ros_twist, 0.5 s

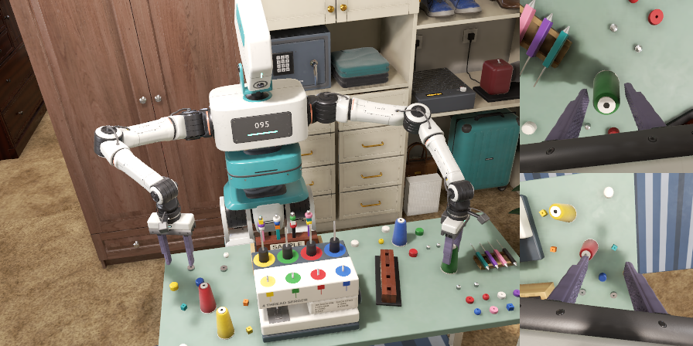R 466 -313 232, 1 0 -100, -27 -96 0, 61. L 439 575 68, 0 0 -100, 70 -71 0, 62. Base. Camera 1663 -105 1270, -84 5 -54, 11 99 -9

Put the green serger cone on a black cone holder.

right_twist: {linear: {x: 0.000, y: 0.000, z: 0.000}, angular: {x: 0.00, y: 0.00, z: 0.00}}
right_gripper: {position: 0.061}
left_twist: {linear: {x: 0.000, y: 0.000, z: -0.001}, angular: {x: 0.00, y: 0.00, z: 0.00}}
left_gripper: {position: 0.038}
cmd_vel: {linear: {x: 0.000, y: 0.000}, angular: {z: 0.000}}
